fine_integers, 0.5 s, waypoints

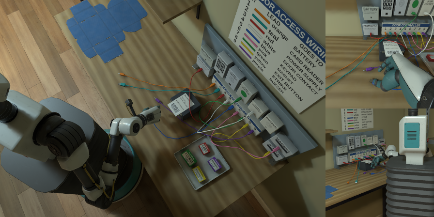R 351 -291 67, 44 36 -82, 65 -76 2, 13, tips 15 27 124, 15 67 125, 6 43 74, -10 41 66, -21 39 59. Base. Camera 9 -597 1216, 30 21 -93, 47 -88 -5
35099,-29084,6663,-26541,-9923,-8362,1309,1465,2683,12422,1490,6664,12505,635,4320,7397,-1020,4060,6631,-2105,3892,5930,0,0,0

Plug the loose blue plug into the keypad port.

34262,-28531,4317,-26759,-9039,-8477,1323,1448,2666,12422,1465,6641,12500,625,4331,7364,-1024,4060,6648,-2098,3869,5978,-1,5,1
